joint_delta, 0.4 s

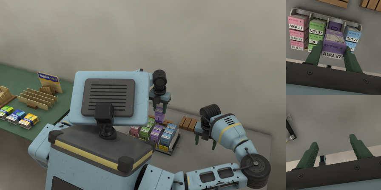R joints 143 64 -104 114 -78 92 49, 455 -323 153, 0 0 -100, 1 -100 0, 72. L joints 133 0 -86 63 100 -99 -116, 553 -38 204, 0 0 -100, 0 -100 0, 46. Torso joints 369. Base. Camera -403 -454 1104, 70 38 -61, 44 -90 -5

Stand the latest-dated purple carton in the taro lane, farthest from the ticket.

R500499500501499500502500 L499483497474495501492498 B500500500
